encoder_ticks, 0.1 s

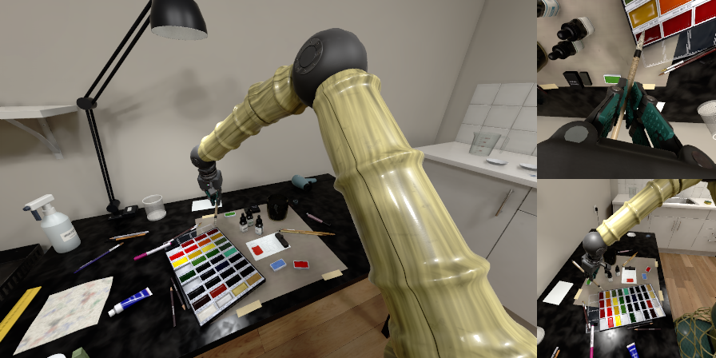R joints 138 3 27 87 -46 -46 63, 887 -45 141, 34 -10 -94, 29 96 0, 10. Torso joints 429. Base. Camera 138 -30 562, 86 -29 -42, -32 -95 0
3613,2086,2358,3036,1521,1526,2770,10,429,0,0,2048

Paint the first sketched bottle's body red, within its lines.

3650,2061,2368,3100,1528,1543,2820,0,429,0,0,2048
